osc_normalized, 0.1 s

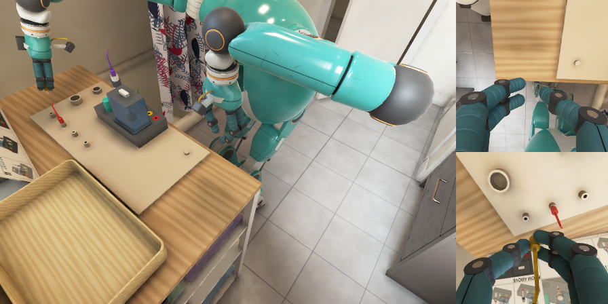R 647 -228 979, 30 -4 -95, 13 99 0, 3, tips 0 -11 145, 12 10 147, -12 9 146. L 374 263 1015, -1 0 -100, 22 -98 0, 17, tips 0 18 146, 12 -16 147, -12 -16 146. Base. Camera 646 604 1451, -43 -49 -76, -78 62 4

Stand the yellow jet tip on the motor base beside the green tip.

[-0.094, 0.083, 0.067, 0.001, -0.004, 0.015, 1.00, 0.000, 0.000, 0.000, 0.000, 0.000, 0.000, 0.000, 0.000, 0.000, 0.000, 0.000, 0.000, 0.000, 0.000, 0.000, 0.73, 0.000, 0.000, 0.000, 0.000, 0.000, 0.000, 0.000, 0.000, 0.000, 0.000, 0.000, 0.000]
